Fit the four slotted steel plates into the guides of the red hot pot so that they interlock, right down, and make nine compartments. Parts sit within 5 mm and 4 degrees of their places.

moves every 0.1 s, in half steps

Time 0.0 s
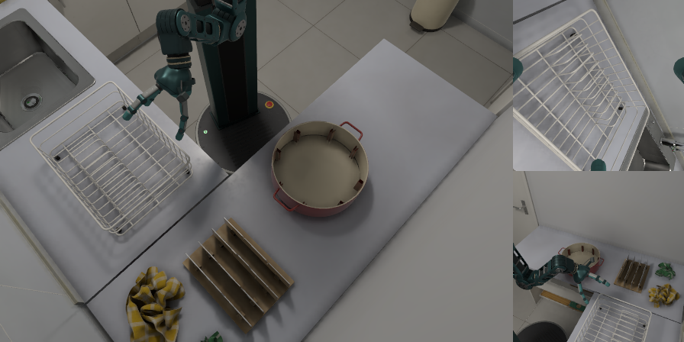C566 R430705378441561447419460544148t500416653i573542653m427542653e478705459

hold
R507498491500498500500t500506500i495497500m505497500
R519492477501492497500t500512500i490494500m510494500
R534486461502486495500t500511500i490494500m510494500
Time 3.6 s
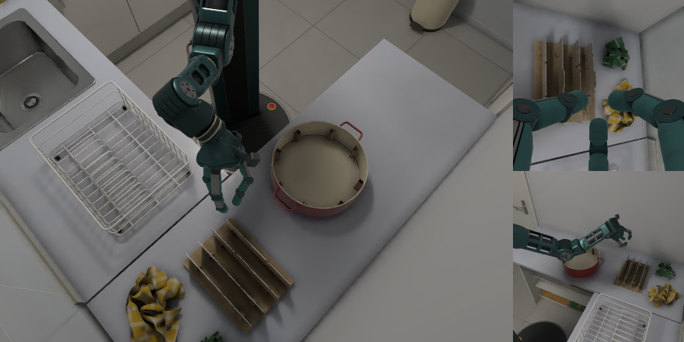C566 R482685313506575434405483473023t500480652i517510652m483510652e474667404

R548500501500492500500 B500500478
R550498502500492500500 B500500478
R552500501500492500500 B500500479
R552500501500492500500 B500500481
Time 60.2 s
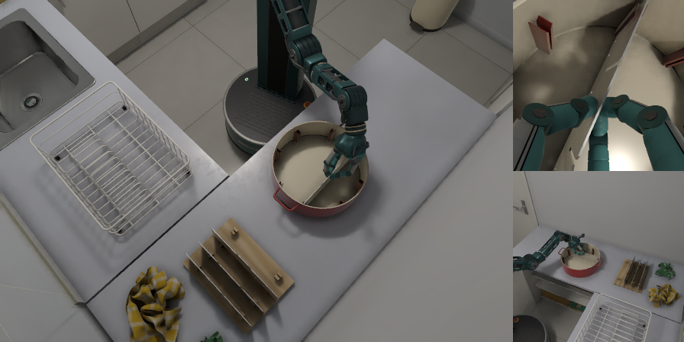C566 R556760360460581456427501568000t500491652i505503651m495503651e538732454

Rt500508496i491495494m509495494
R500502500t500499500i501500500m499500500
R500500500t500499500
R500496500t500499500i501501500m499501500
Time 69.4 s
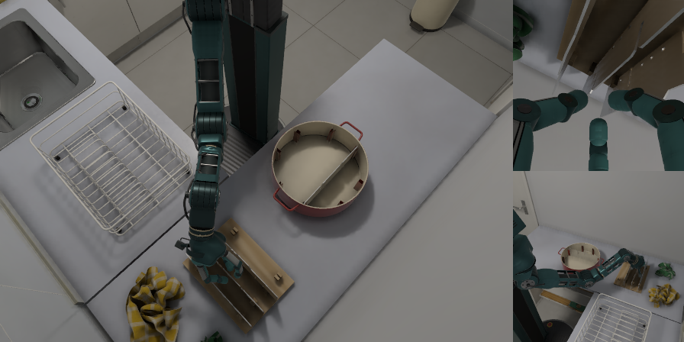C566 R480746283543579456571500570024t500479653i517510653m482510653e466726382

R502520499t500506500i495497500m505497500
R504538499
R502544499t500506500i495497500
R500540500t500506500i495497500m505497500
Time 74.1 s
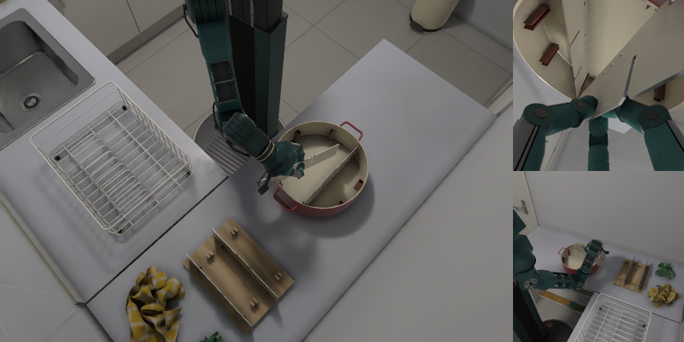C566 R529733359554579528454501589000t500491652i505503651m494503650e480742395

R542504563502462499500
R539504555500468500500
R532502548500472500500
R523500536500480500500
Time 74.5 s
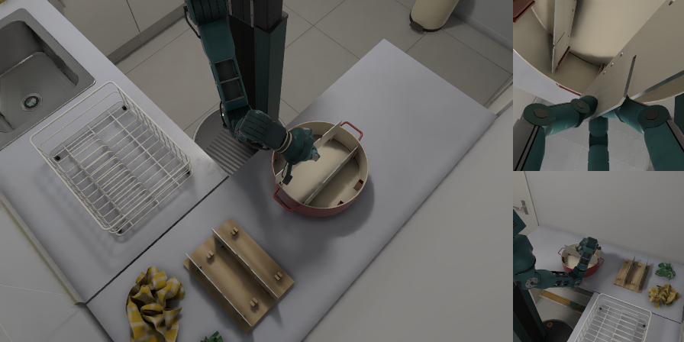C566 R537735371547579540435501576000t500491652i505503651m494503650e486743397

R516500524500486500500
R507500512
R501498504
hold
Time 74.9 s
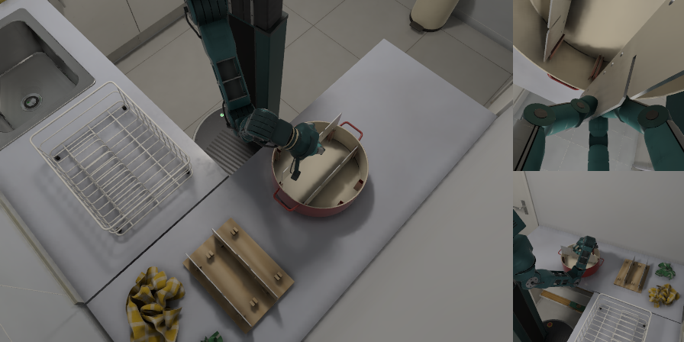C566 R540735375543579544428500569000t500491652i505503651m494503650e488743398

hold
R500502500498500501500
R500506500496500501500
R500512500
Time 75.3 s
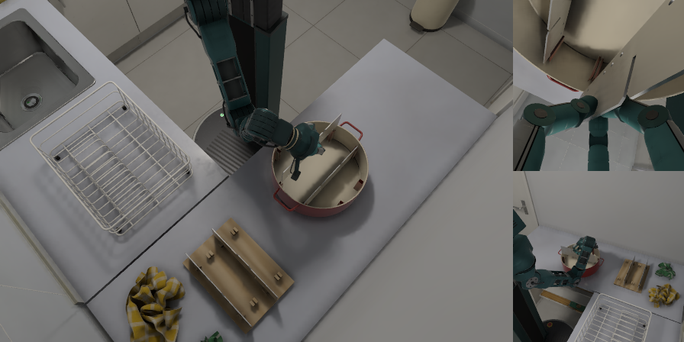C566 R540736375542580543428501569000t500491652i505503651m494503650e488743399

R498516501498500501500
R497518503
R493518505
R493518505
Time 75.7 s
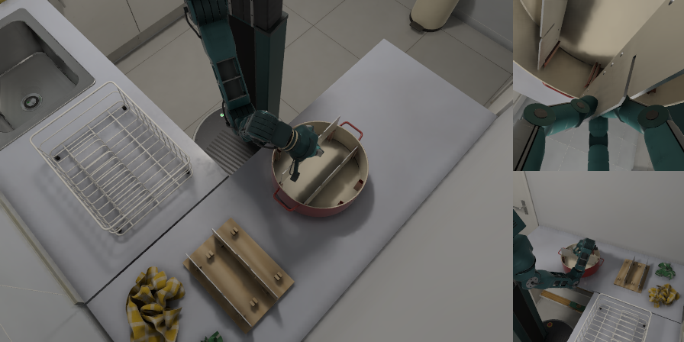C566 R539740376542580542428501569000t500491652i505503651m494503650e487746401

R495516504
R496516501
R498516501
R500520500
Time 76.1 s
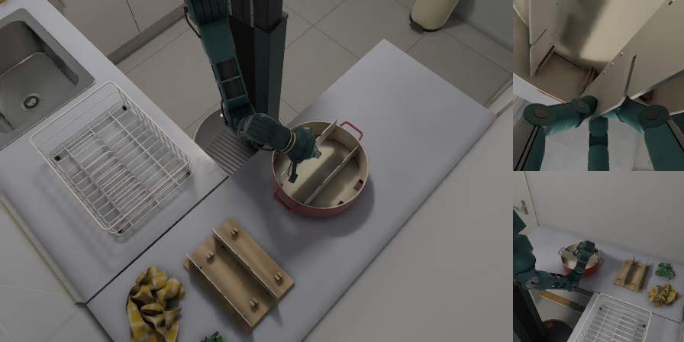C566 R539744376542580542428501570000t500491652i505503651m494503650e486748403

R500524500
R500528500
R498532501
R498536501
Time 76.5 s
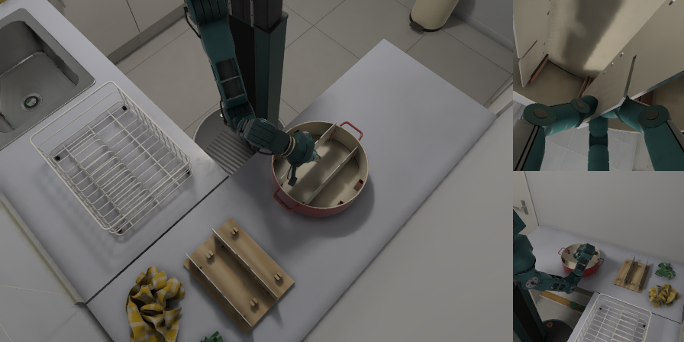C566 R539751376542580542428501569000t500491652i505503651m494503650e485752407

R500534500
R500532500
R500526500
R498520501
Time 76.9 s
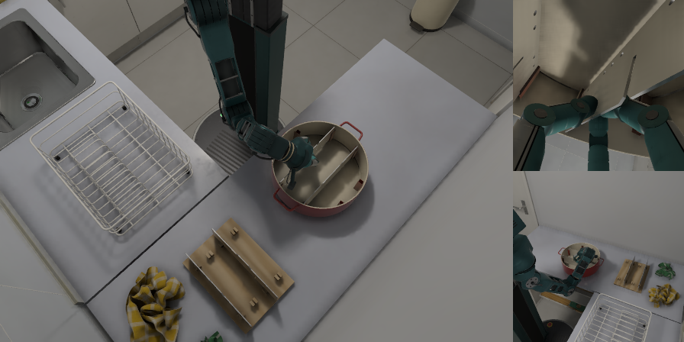C566 R539758376542580542428501569000t500491652i505503651m495503650e483755411

R498512501
R500506500
hold
hold
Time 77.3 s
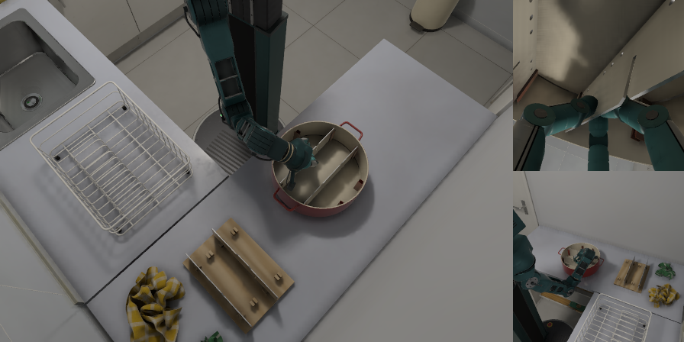C566 R539759376542580542428501569000t500491652i505503651m495503650e483755411

Rt500515492i484490489m516491489
Rt500501500i499500500m501500500
R500502500t500499500i501500500m499500500
R500500500t500499500i501501500m499501500
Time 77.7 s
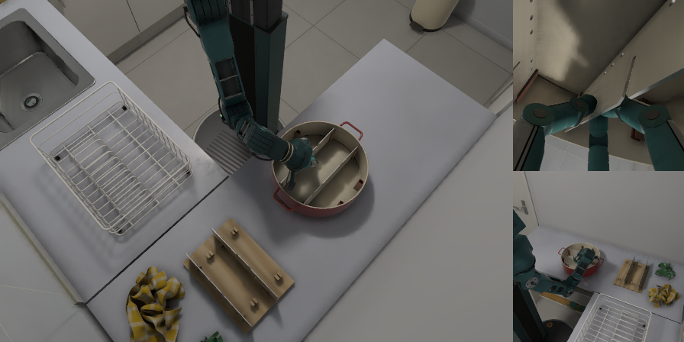C566 R539759376542580542428501569000t500489653i506504651m493504651e483755411

R500496500t500499499i501501499m499501499
R501490502t500498499i502501499m498501499
R501472502t500492499i509505500m492505500
R499454498t500490499i511506500m490506501
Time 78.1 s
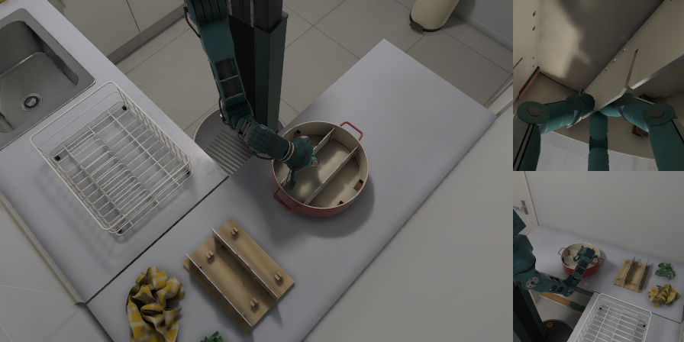C566 R539757376542580542428501569008t500485652i510506651m490506650e483754410

R494432491500504500500t500494500i508505502m492505502
R486420482501510502500i504502501
R469432459501520502500
R453452437500530500500
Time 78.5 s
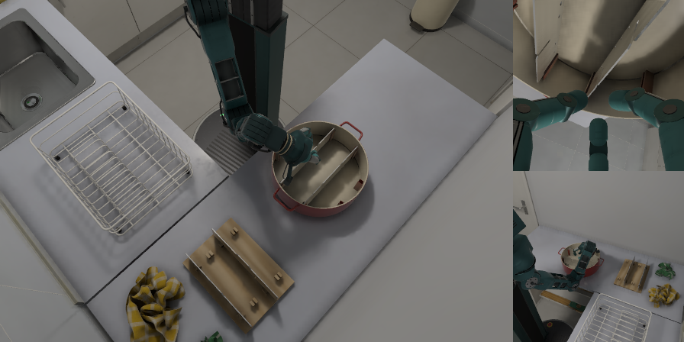C566 R535741371545581538434501575024t500479652i518510652m483510652e484747401

R444474423500534500500
R440492420500536500500
R440502420500538500500
R443502421500540500500
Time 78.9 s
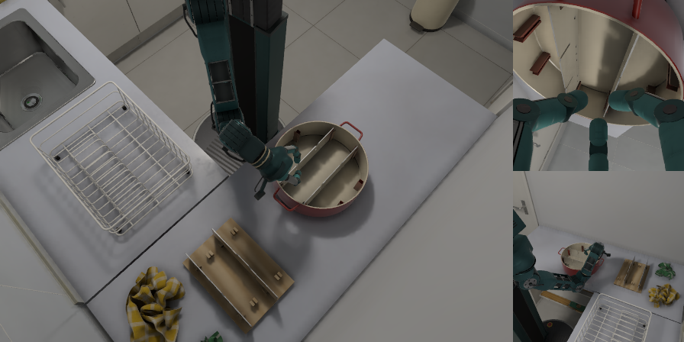C566 R523738354554580525457501590024t500479652i518510652m483510652e477743395

R443500421501538502500
R443500421501538502500
R442502420498538501500
R442502420498538501500
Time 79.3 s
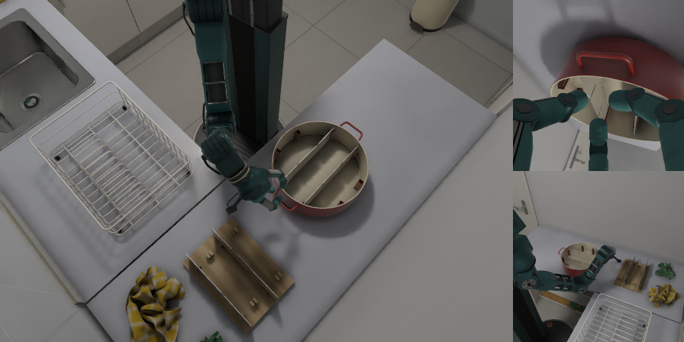C566 R511739335558581509485500599024t500479652i518510652m483510652e471741392

R445500421499538503500
R445500421499538503500
R445502421500538500500
R445500421500540500500
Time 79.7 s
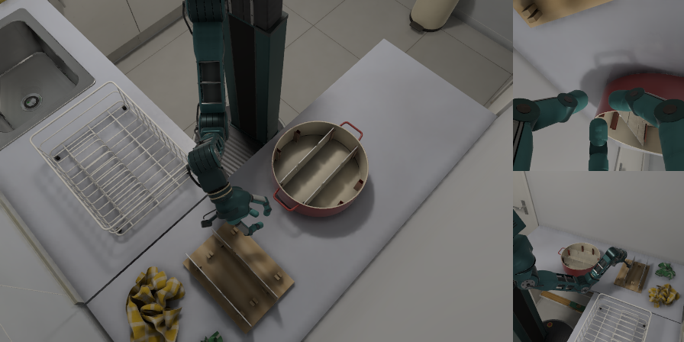C566 R499739317558581493513499599024t500479652i518510652m483510652e466736388

R443500421499540503500
R445500421499538503500
R445500421498538501500
R445500421498540501500
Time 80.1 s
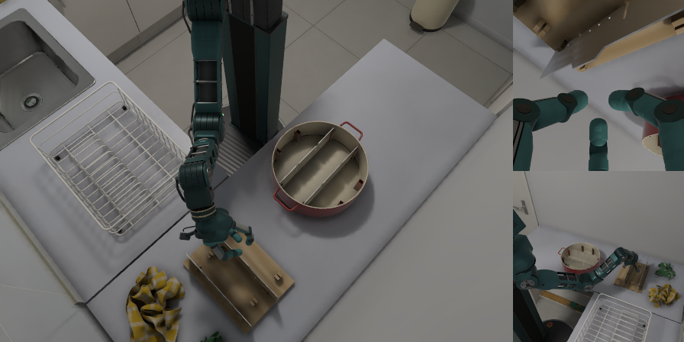C566 R486739299553581477541499591024t500479652i518510652m483510652e464729383

R447502420498540501500
R447504420499538503500
R452510429499534503500
R461518440498528501500
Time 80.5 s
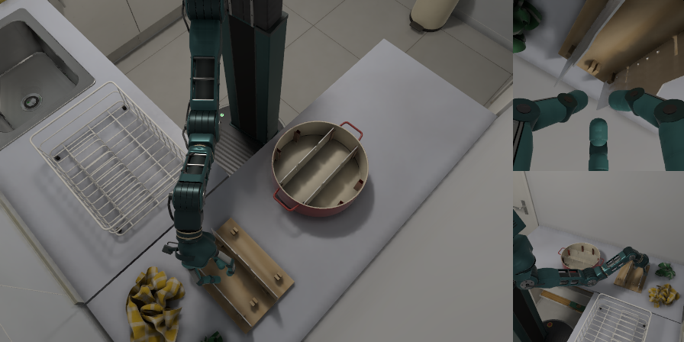C566 R474740282544582463565500576024t500479652i518510652m483510652e462718377

R476526462500520500500
R488528481500510500500
R497518493498504501500
hold
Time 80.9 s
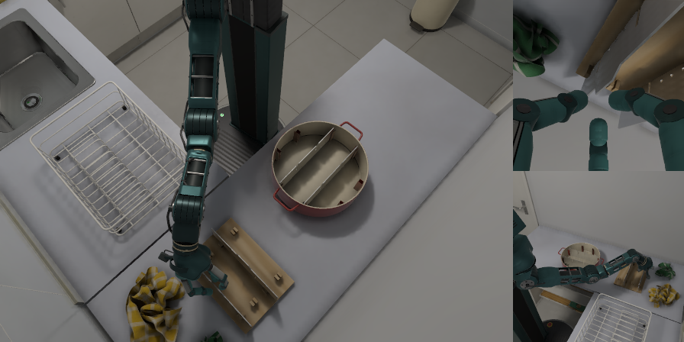C566 R470745276540582459571500570024t500479652i518510652m483510652e462714376

R503500501
hold
R500502500t500503500i498499500m502499500
R500514500t500505500i496498500m504498500
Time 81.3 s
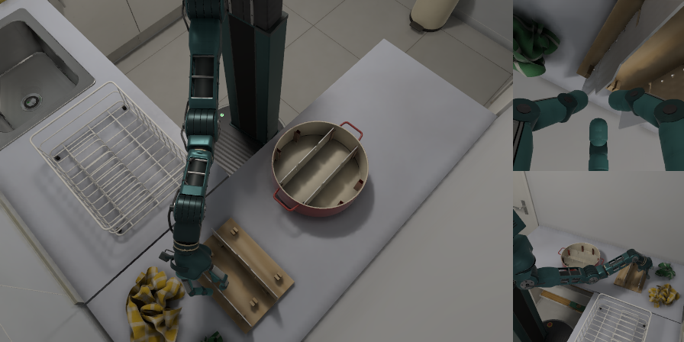C566 R471746276540582459572500570024t500480652i517510652m483510652e462714376

R503528501t500505500
R503534501t500505500i496498500m504498500
R500530500t500505500i496498500m504498500
R500524500t500505500i496498500m504498500
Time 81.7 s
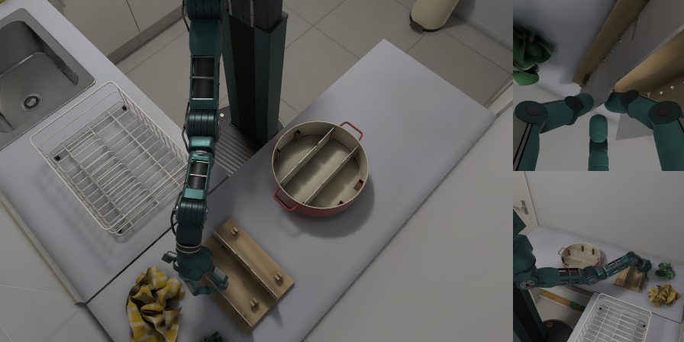C566 R471752276540582459572500570013t500486652i513508652m487507653e462716377

R500516500t500505500i496498500m504497500
R500508500t500505500i496498500m504497500
R500504500t500499500i496498500m505497500
Rt500499499i501500500m505497499
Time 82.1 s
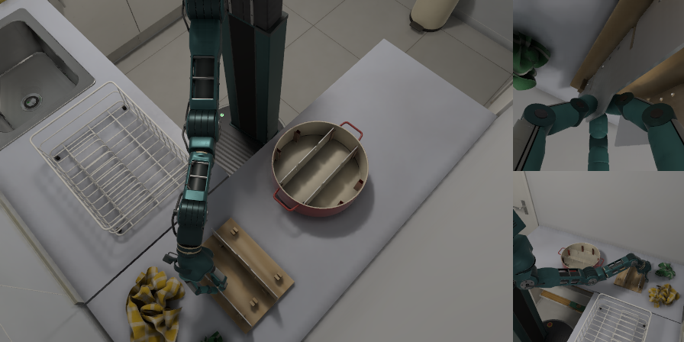C566 R471754276540582459572500570005t500490653i509505653m490506653e462717377

Rt500502499i499500500
Rt500514494i487493492m513492491
Rt500524487i475485481m524486480
Rt500530480i468482471m532481469
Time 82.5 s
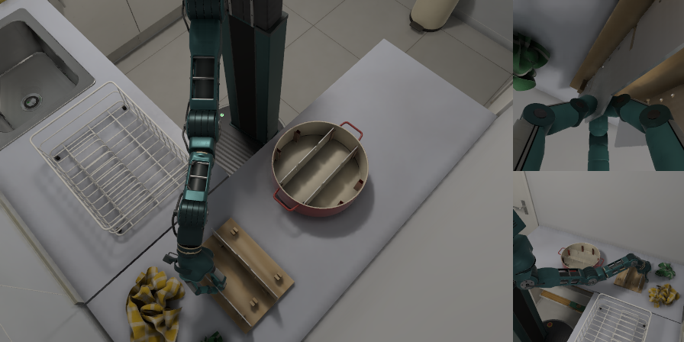C566 R471754276540582459572500570000t500491653i506503651m494503652e462717377

Rm531482471
Ri471483473
Rt500528481m530483473
R501498502
hold
R501498502
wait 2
R501494502
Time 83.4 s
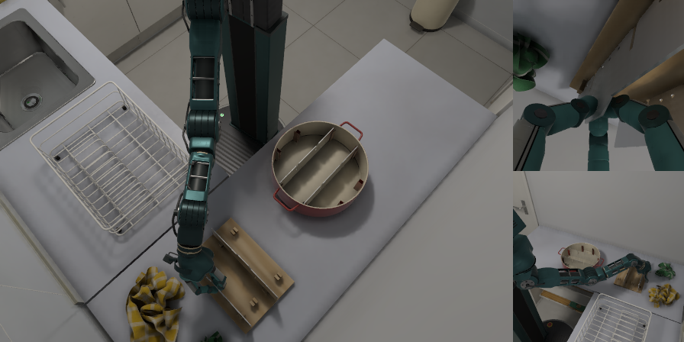C566 R471754276540582459572500570000t500491652i505503650m494503651e462718377

R501484502e500486500
R501468502e500470500
R501454502e500456500
R499444503e499452498
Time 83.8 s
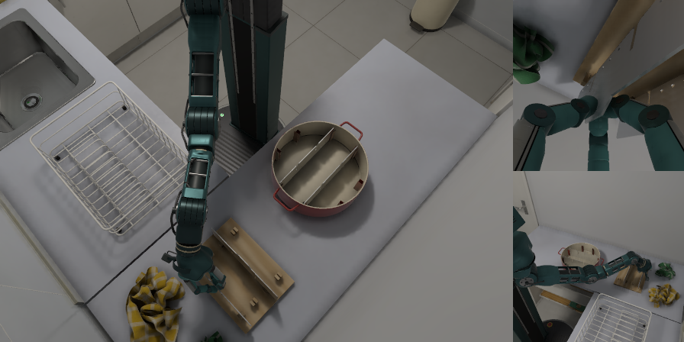C566 R471749276540582459572500570000t500491652i505503650m494503651e463712377

R499440503e499452498
R498446501e499454498
R500456500e499456498
R500456500e500456500
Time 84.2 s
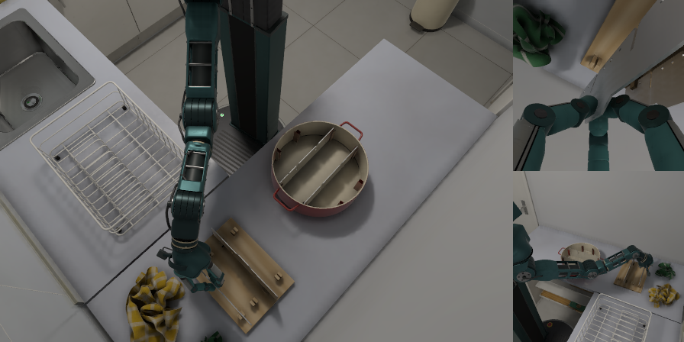C566 R471738276540582459572500570000t500491652i505503650m495503651e462702377

R499454503e500456500
R499452503e500456500
R499452503e500454500
R500456500t500529480m529483474e500456500
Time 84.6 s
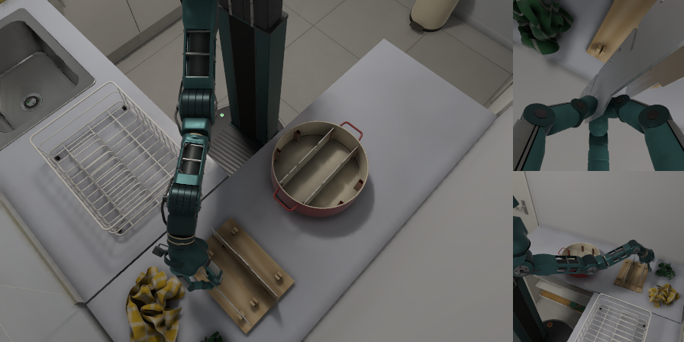C566 R471728276540582459572500570000t500491652i505503650m495503651e462692377

R500466500e500460500
R500478500e500472500
Re500488500
hold
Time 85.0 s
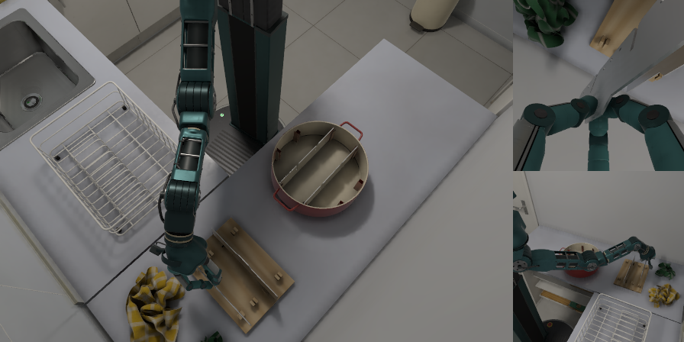C566 R471723276540582459572500570000t500491652i505503650m494503651e462686377

hold
hold
R513496516
R527498535
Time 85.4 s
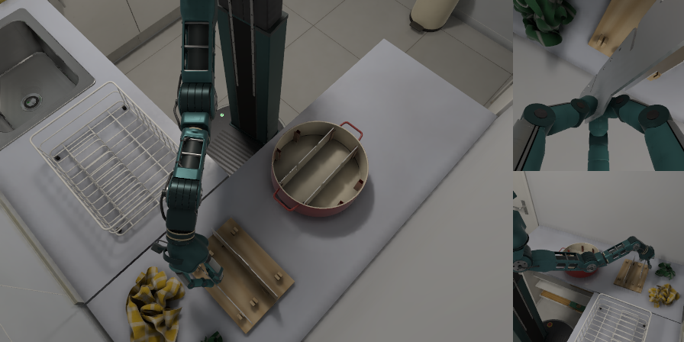C566 R473723278540582459572500570000t500491652i505503650m494503651e463688378

R543504554
R555502564
R564504574502498499500
R566504579
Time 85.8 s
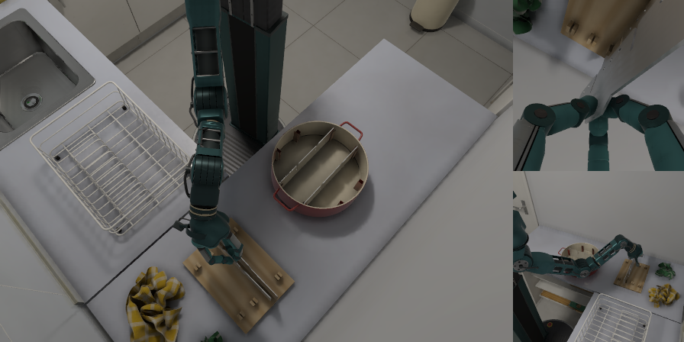C566 R485724293540582459571500570000t500491652i505503650m494503651e469703387

R566504579
R568504580
R568504580502498499500
R568506580t500529479m528484475
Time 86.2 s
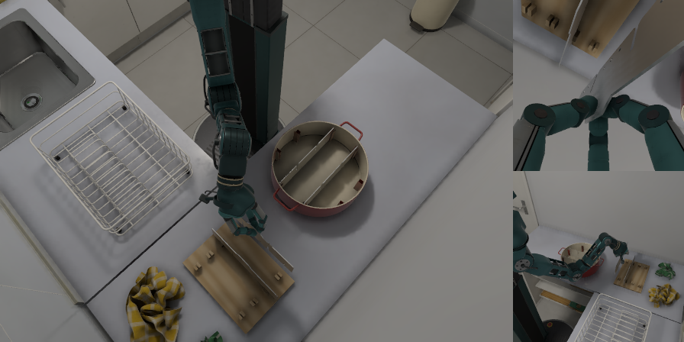C566 R499725310541582459571500570000t500491652i505503650m494503651e476715398

R568506580502498499500
R568506579
R568504579501498497500
R568504579
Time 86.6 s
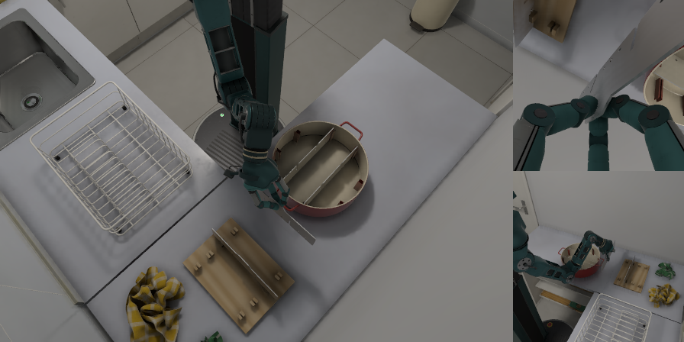C566 R514727328542581460571499571000t500491652i505503650m494503651e483722408

R568504580502498499500
R568506580
R568506579
R568504579502498499500
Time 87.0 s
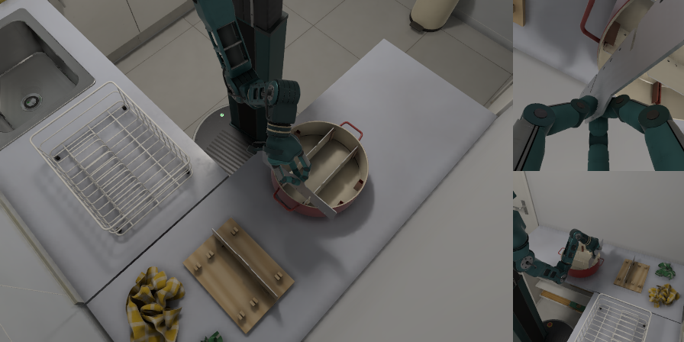C566 R529728345542582461570498571000t500491652i505503650m494503651e489726419

R567504577
R566506579
R566504579
R565504577502498499500
